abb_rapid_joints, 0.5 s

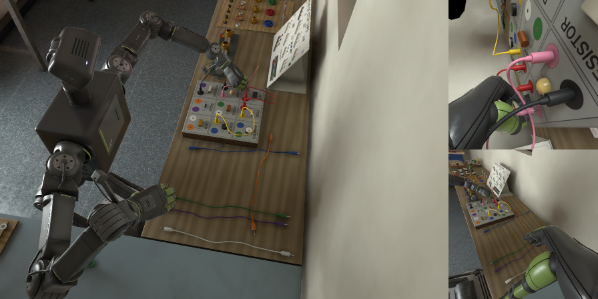R joints 72 74 -24 106 -52 97 -163, 322 -280 378, -31 39 -87, 77 64 1, 96, tips 15 -12 123, 21 106 124, 4 106 125, -13 107 122, -28 104 102. L joints 57 88 -79 87 153 -25 -138, 505 510 69, 71 26 -65, -34 94 1, 2, tips 14 -35 125, 16 -58 126, 6 -45 63, -10 -43 56, -22 -42 51. Torso joints 397. Base. Camera 588 -704 1247, -8 58 -81, 98 18 2
T_ROB_R: MoveAbsJ [71.7,74.1,-24.5,106.0,-52.2,97.3,-162.6], vmax, fine, tool0;
T_ROB_R: g_MoveTo 96.0;
T_ROB_R: Set_thumb [14.9,-12.1,123.1];
T_ROB_R: Set_index [21.1,105.7,124.2];
T_ROB_R: Set_middle [4.0,106.3,125.3];
T_ROB_R: Set_ring [-12.5,106.7,121.6];
T_ROB_R: Set_little [-28.1,104.4,102.2];
T_ROB_L: MoveAbsJ [56.5,87.7,-78.9,86.5,152.6,-24.9,-137.8], vmax, fine, tool0;
T_ROB_L: g_MoveTo 1.6;
T_ROB_L: Set_thumb [14.0,-35.3,124.6];
T_ROB_L: Set_index [16.0,-58.5,126.2];
T_ROB_L: Set_middle [6.1,-45.4,63.1];
T_ROB_L: Set_ring [-9.9,-42.9,56.2];
T_ROB_L: Set_little [-22.0,-41.6,50.8];
Set_torso [396.8];
Set_base [0.0,0.0,0.0];

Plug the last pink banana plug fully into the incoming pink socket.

T_ROB_R: MoveAbsJ [71.8,74.0,-24.5,106.0,-52.2,97.3,-162.5], vmax, fine, tool0;
T_ROB_R: Set_thumb [14.9,-12.0,123.1];
T_ROB_R: Set_index [21.1,105.6,124.3];
T_ROB_L: MoveAbsJ [56.0,87.6,-79.1,85.9,153.6,-25.1,-139.1], vmax, fine, tool0;
T_ROB_L: g_MoveTo 0.0;
T_ROB_L: Set_thumb [17.0,-55.9,117.6];
T_ROB_L: Set_index [20.0,-37.5,118.2];
T_ROB_L: Set_middle [6.0,-45.1,63.4];
T_ROB_L: Set_ring [-9.9,-43.1,56.0];
T_ROB_L: Set_little [-21.6,-41.5,50.8];
Set_base [-0.1,0.0,0.0];
